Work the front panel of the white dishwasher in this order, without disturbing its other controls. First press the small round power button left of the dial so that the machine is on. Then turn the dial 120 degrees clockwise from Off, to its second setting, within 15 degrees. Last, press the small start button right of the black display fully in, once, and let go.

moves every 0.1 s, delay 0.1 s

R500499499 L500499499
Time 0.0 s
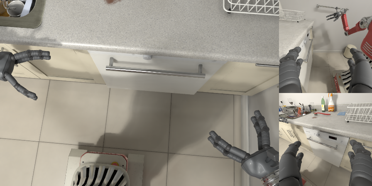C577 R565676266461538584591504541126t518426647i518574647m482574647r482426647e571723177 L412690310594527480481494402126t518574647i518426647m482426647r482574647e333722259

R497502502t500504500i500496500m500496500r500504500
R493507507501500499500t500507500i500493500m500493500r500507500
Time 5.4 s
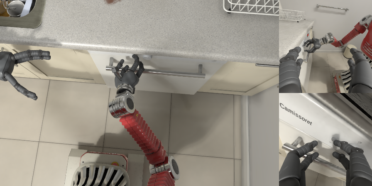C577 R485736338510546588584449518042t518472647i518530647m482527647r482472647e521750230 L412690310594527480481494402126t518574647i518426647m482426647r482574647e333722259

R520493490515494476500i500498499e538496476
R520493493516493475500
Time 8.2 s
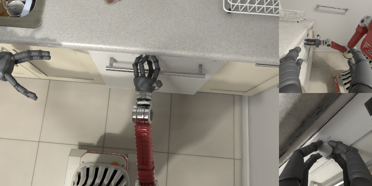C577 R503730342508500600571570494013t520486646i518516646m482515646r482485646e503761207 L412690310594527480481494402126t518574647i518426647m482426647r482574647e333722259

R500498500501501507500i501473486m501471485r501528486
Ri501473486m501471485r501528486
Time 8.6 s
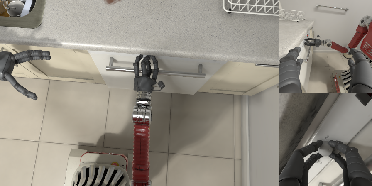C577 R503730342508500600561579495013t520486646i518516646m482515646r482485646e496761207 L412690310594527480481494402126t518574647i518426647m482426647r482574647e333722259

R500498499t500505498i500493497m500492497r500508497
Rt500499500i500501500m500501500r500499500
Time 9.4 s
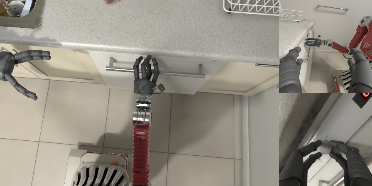C577 R503730338509500600562579495020t520483646i518519646m482519646r482481646e496761204 L412690310594527480481494402126t518574647i518426647m482426647r482574647e333722259

R530500477487497492500m500509500r500491500e554498489
R546501480483497490500m500505500r500495500e573490495
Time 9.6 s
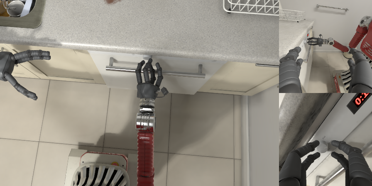C577 R507730333507507600565575490034t519475646i518525646m482525646r482474646e501761201 L412690310594527480481494402126t518574647i518426647m482426647r482574647e333722259

R558502484481497490500m500501500e582481499
R562501488482497490500e579474499
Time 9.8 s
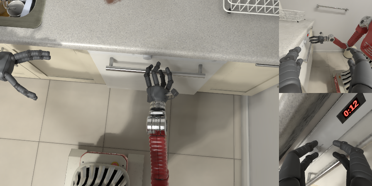C577 R518732329506519598571568482039t519473646i518528646m482528646r482472646e517760200 L412690310594527480481494402126t518574647i518426647m482426647r482574647e333722259

R566502490484497491500e574468497
R568502492486497492500e566464494
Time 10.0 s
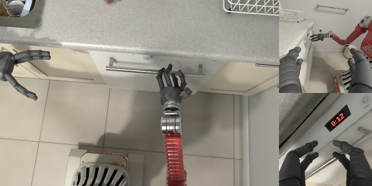C577 R531733327506531595576560476039t519473646i518528646m482528646r482472646e533755200 L412690310594526480481494402126t518574647i518426647m482426647r482574647e333722259

R566503493487498493500e556463493
R565502495488498493500e548463494
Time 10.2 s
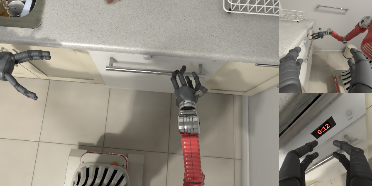C577 R546734326506540591580553472039t519473646i518528646m482528646r482472646e547747198 L412690310594526480481494402126t518574647i518426647m482426647r482574647e333722259

R555502496491499495500e536469496
R544501498494499496500
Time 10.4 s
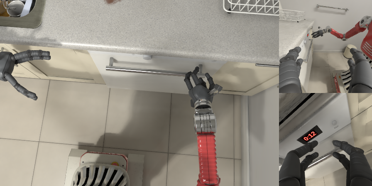C577 R559735325507547588583547469039t519473646i518528646m482528646r482472646e558739197 L412690310594527480481494402126t518574647i518426647m482426647r482574647e333722259

R530501499496499498500
R521500500498500499500
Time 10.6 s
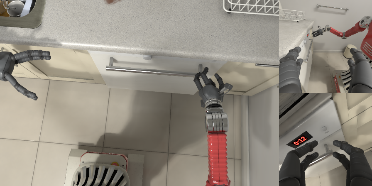C577 R567736324507550586584544468039t519473646i518528646m482528646r482472646e563734196 L412690310594527480481494402126t518574647i518426647m482426647r482574647e333722259

R511499499
R505499499
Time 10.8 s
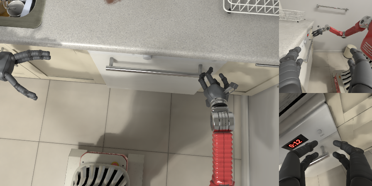C577 R571736325507551586584543467039t519473646i518528646m482528646r482472646e566732196 L412690310594527480481494402126t518574647i518426647m482426647r482574647e333722259

hold
hold
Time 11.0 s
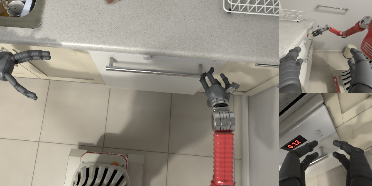C577 R572736324507551586584543467039t519473646i518528646m482528646r482472646e566731196 L412690310594527480481494402126t518574647i518426647m482426647r482574647e333722259

hold
R504500502
R508501506
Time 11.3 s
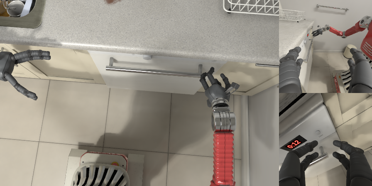C577 R572736325507551586584543467039t519473646i518528646m482528646r482472646e566732196 L412690310594527480481494402126t518574647i518426647m482426647r482574647e333722259

R510502511499499500500
R509501515
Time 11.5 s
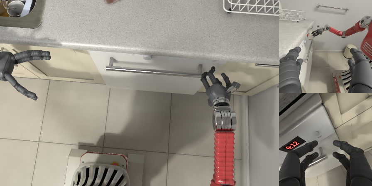C577 R573737326508551586584543467039t519473646i518528646m482528646r482472646e566731197 L412690310594527480481494402126t518574647i518426647m482426647r482574647e333722259

R507500516
R503500513
